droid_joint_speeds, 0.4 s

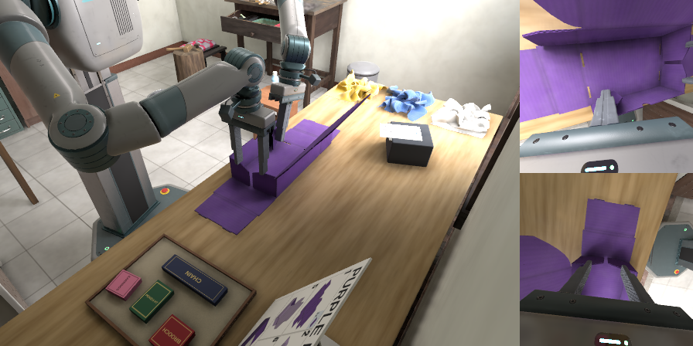R joints 65 26 -69 96 -112 101 -16, 617 -117 84, 0 0 -100, -98 19 0, 70. L joints 86 31 -109 93 98 -55 47, 612 88 42, -5 -30 -95, -18 -94 30, 0. Torso joints 734. Base. Camera 952 -718 617, -35 69 -63, 90 43 -4

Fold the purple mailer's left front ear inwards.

[-0.01, 0.00, 0.00, -0.01, -0.01, -0.01, 0.00, 0.45, -0.05, 0.00, 0.06, -0.15, 0.12, 0.00, -0.20, 1.00, 0.004, 0.000, 0.000, 0.000]
